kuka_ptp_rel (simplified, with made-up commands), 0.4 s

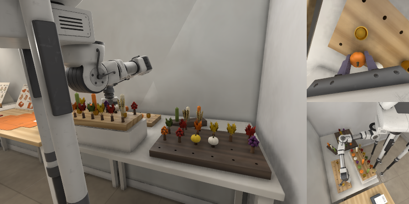R joints -15 96 -108 89 -83 72 33, 539 469 54, -1 0 -100, 94 -35 0, 39. Torso joints 676. Base. Camera 49 -531 382, 65 72 -23, 73 -68 -5

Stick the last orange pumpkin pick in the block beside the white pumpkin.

PTP_REL {A1 -0.11, A2 -0.16, A3 -0.28, A4 0.00, A5 -0.29, A6 -0.25, A7 0.21}
GRIP(52.0)
